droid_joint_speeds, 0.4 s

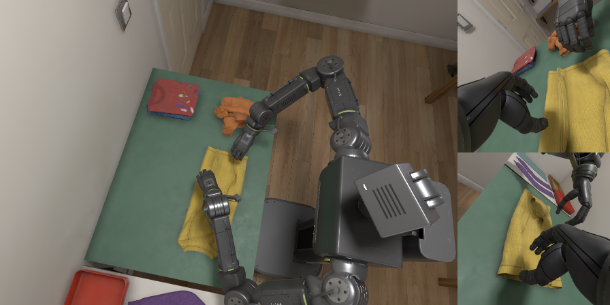R joints 39 80 -63 124 93 -40 -37, 379 -226 80, 2 6 -100, 37 93 6, 38, tips 12 14 105, 18 65 105, 3 65 105, -11 65 102, -23 67 92. L joints 47 20 -59 104 48 -62 5, 484 -68 110, 8 -14 -99, -48 86 -16, 38, tips 12 -14 104, 17 -65 105, 3 -64 105, -11 -65 102, -24 -66 92. Torso joints 708. Base. Camera 428 200 1155, 1 -36 -93, -98 -20 7

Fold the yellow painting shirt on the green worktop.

[0.03, -0.13, 0.00, -0.09, 0.09, -0.21, -0.29, 0.53, 0.000, 0.000, 0.000, 0.000, 0.000, 0.000, 0.000, 0.000, 0.000, 0.000, 0.000, 0.000, 0.000, 0.000, 0.000, 0.22, -0.39, -0.11, -0.55, 0.26, -0.04, -0.38, 0.53, 0.000, 0.000, 0.000, 0.000, 0.000, 0.000, 0.000, 0.000, 0.000, 0.000, 0.000, 0.000, 0.000, 0.000, 0.000, 0.000, 0.000, 0.000, 0.000]
